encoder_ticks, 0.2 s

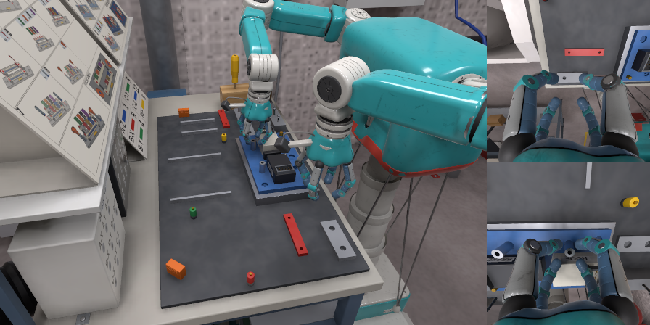R joints 97 34 -87 102 -87 78 42, 420 -54 89, 9 -4 -100, -71 -70 -3, 33, tips 0 -21 123, 22 0 123, 0 25 123, -25 0 123. L joints 99 86 -83 123 -70 86 10, 370 309 199, 0 -1 -100, 69 -72 1, 44, tips 0 29 123, 28 0 123, 0 -28 123, -28 0 123. Torso joints 457. Base. Camera 625 780 636, -17 -79 -60, -98 21 1
3155,2433,1058,3207,1056,2939,2529,33,0,-21,123,22,0,123,0,25,123,-25,0,123,3179,3023,1102,3444,1254,3025,2161,44,0,29,123,28,0,123,0,-28,123,-28,0,123,457,0,0,2048

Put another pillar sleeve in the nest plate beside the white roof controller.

3171,2468,1079,3228,1082,2959,2483,37,0,-21,123,22,0,122,0,27,124,-29,0,124,3180,3022,1102,3444,1254,3025,2162,44,0,29,124,29,0,123,0,-28,123,-28,0,123,457,0,0,2048
